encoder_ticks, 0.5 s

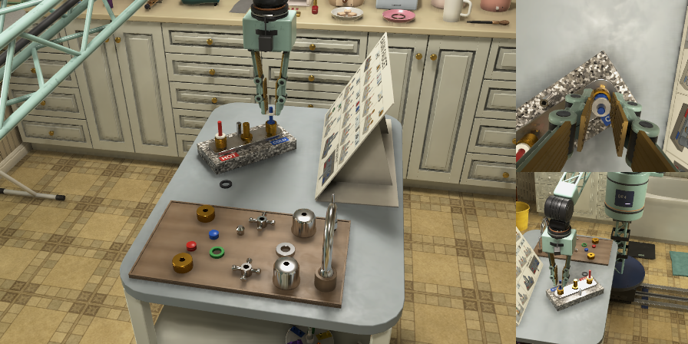R joints 10 72 42 0 65 -11, 1092 -190 121, 0 -1 -100, 1 -100 1, 24. Torso joints 290. Base. Camera -140 -466 765, 80 21 -56, 23 -97 -3
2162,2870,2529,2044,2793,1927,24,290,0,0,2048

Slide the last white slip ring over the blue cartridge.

2162,2877,2531,2044,2782,1927,0,290,0,0,2048
